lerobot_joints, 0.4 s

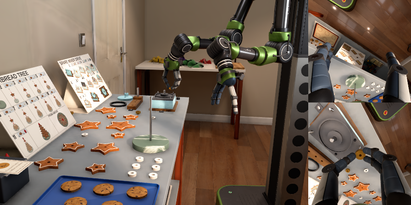R joints -38 22 72 -38 -83 -104, 547 58 983, -1 1 -100, -80 60 2, 16, tips 0 -17 145, 12 16 146, -12 16 146. L joints 30 -9 109 -40 -94 -102, 336 447 983, 0 0 -100, -39 92 0, 126, tips 0 75 145, 12 -74 147, -12 -74 147. Torso joints 816. Base. Camera 574 1664 1302, 4 -97 -25, -100 -4 1
{"right_j1.pos": -37.8, "right_j2.pos": 22.0, "right_j3.pos": 71.7, "right_j4.pos": -37.7, "right_j5.pos": -83.0, "right_j6.pos": -104.2, "right_grip.pos": 13, "right_thumb_x.pos": 0.0, "right_thumb_y.pos": -17.5, "right_thumb_z.pos": 145.0, "right_index_x.pos": 11.5, "right_index_y.pos": 15.7, "right_index_z.pos": 146.4, "right_middle_x.pos": -11.5, "right_middle_y.pos": 15.7, "right_middle_z.pos": 146.4, "left_j1.pos": 29.6, "left_j2.pos": -8.7, "left_j3.pos": 109.3, "left_j4.pos": -39.7, "left_j5.pos": -93.7, "left_j6.pos": -102.0, "left_grip.pos": 100, "left_thumb_x.pos": 0.0, "left_thumb_y.pos": 75.2, "left_thumb_z.pos": 145.4, "left_index_x.pos": 11.5, "left_index_y.pos": -74.1, "left_index_z.pos": 146.5, "left_middle_x.pos": -11.5, "left_middle_y.pos": -74.0, "left_middle_z.pos": 146.5, "t1.pos": 816.0, "forward.pos": 0.0, "left.pos": 0.0, "turn_left.pos": 0.0}

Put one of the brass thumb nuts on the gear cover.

{"right_j1.pos": -37.7, "right_j2.pos": 22.0, "right_j3.pos": 70.5, "right_j4.pos": -37.8, "right_j5.pos": -82.1, "right_j6.pos": -103.6, "right_grip.pos": 1, "right_thumb_x.pos": 0.0, "right_thumb_y.pos": -9.3, "right_thumb_z.pos": 142.4, "right_index_x.pos": 11.5, "right_index_y.pos": 9.7, "right_index_z.pos": 144.3, "right_middle_x.pos": -11.5, "right_middle_y.pos": 9.8, "right_middle_z.pos": 144.3, "left_j1.pos": 29.6, "left_j2.pos": -8.7, "left_j3.pos": 109.3, "left_j4.pos": -39.7, "left_j5.pos": -93.7, "left_j6.pos": -102.0, "left_grip.pos": 100, "left_thumb_x.pos": 0.0, "left_thumb_y.pos": 75.2, "left_thumb_z.pos": 145.4, "left_index_x.pos": 11.5, "left_index_y.pos": -74.1, "left_index_z.pos": 146.5, "left_middle_x.pos": -11.5, "left_middle_y.pos": -74.1, "left_middle_z.pos": 146.5, "t1.pos": 816.0, "forward.pos": 0.0, "left.pos": -0.1, "turn_left.pos": 0.0}
